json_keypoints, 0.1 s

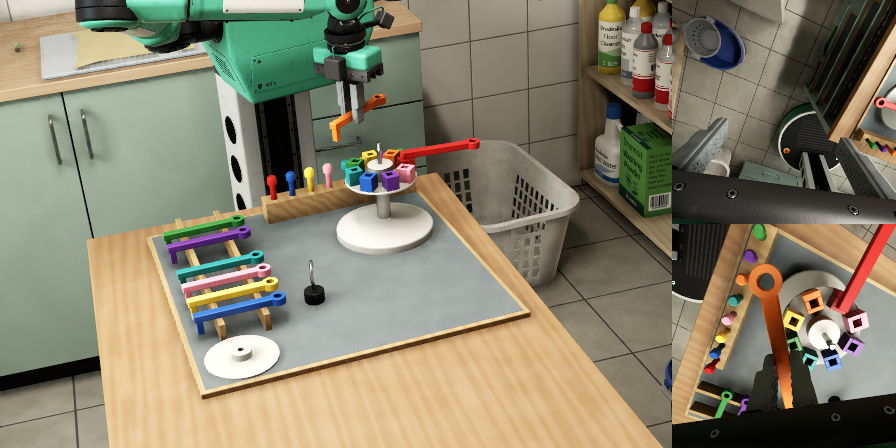R 499 -73 1077, 1 0 -100, 89 45 0, 13. L 568 348 1238, 0 0 -100, 0 -100 0, 110. Base. Camera 2109 -820 1794, -81 35 -46, 44 89 -9
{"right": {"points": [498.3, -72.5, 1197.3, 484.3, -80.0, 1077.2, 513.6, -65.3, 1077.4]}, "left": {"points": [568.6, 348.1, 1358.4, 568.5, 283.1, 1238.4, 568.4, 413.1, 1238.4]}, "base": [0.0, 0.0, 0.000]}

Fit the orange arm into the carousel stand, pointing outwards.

{"right": {"points": [495.7, -26.0, 1211.1, 488.4, -30.7, 1091.0, 505.3, -20.0, 1091.2]}, "left": {"points": [568.7, 348.9, 1358.0, 568.6, 283.9, 1238.0, 568.5, 413.9, 1238.0]}, "base": [0.0, 0.1, 0.000]}
